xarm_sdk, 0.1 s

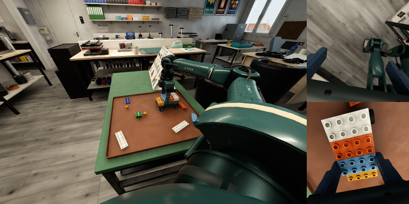R 420 -476 939, 1 1 -100, -87 49 0, 62. L 270 333 1022, 1 -1 -100, 1 -100 1, 110. Base. Head -44 37. Camera 90 -57 1297, 58 -55 -60, -69 -72 0
right.set_servo_cartesian([420.3, -476.5, 939.3, -179.8, 1.0, -119.5])
right.set_gripper_position(482)
left.set_servo_cartesian([269.8, 333.4, 1022.5, 179.6, -0.7, 0.5])
left.set_gripper_position(850)
base.move(0.0, 0.0, 0.0)
head.move(-43.9, 37.2)

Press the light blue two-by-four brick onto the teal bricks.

right.set_servo_cartesian([418.6, -478.7, 925.9, -180.5, 0.5, -119.5])
right.set_gripper_position(407)
left.set_servo_cartesian([271.5, 331.4, 1023.2, 179.8, -0.5, 0.5])
